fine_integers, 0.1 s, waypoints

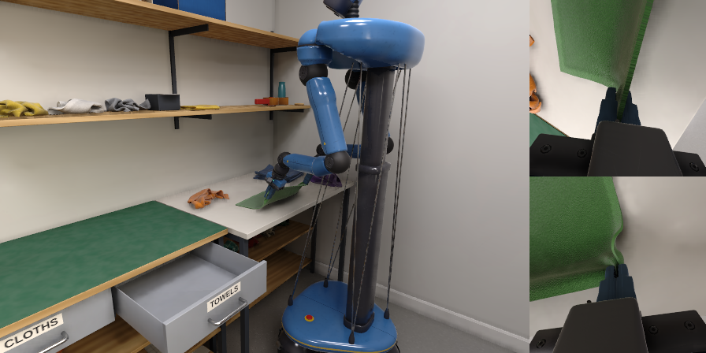R 332 -193 880, 45 0 -90, -1 -100 0, 4. L 336 170 883, 46 0 -89, -89 1 -46, 7. Base. Camera -592 1381 1383, 60 -76 -25, -79 -62 1
33221,-19286,87977,30579,-135,7186,368,33594,16977,88264,-19500,19659,-4730,710,0,0,0

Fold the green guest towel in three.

30005,-19281,84234,30985,-148,5371,208,30378,17047,84818,-19772,19964,-4253,0,30,-43,4
